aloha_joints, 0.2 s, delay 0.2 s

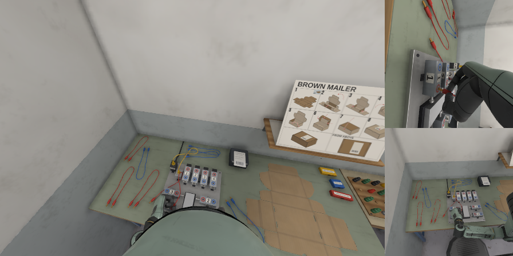R joints -77 -25 121 -59 -95 23, 314 126 79, 38 -65 -66, 87 50 1, 0, tips 22 42 128, 25 67 131, 8 53 76, -13 51 68. Torso joints 771. Base. Head 7 46. Camera 110 9 893, 69 8 -72, 11 -99 0
[-1.346, -0.430, 2.120, -1.031, -1.662, 0.404, 0.00, 0.022, 0.042, 0.128, 0.025, 0.067, 0.131, 0.008, 0.053, 0.076, -0.013, 0.051, 0.068, 0.771, 0.000, 0.000, 0.000, 0.115, 0.801]

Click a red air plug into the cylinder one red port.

[-1.341, -0.427, 2.105, -1.029, -1.651, 0.412, 0.00, 0.023, 0.049, 0.125, 0.026, 0.059, 0.127, 0.008, 0.053, 0.076, -0.013, 0.050, 0.069, 0.771, 0.000, 0.000, 0.000, 0.115, 0.802]
